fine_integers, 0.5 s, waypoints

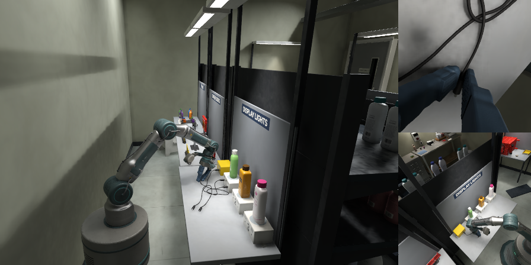R 563 -109 11, -32 13 -94, -87 36 35, 10. Base. Camera -543 -1043 776, 73 62 -29, 65 -76 2
56313,-10856,1124,16198,-24215,-4342,983,0,0,0

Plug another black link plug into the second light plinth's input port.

56141,-11108,2529,16129,-24203,-4462,1,-24,18,4
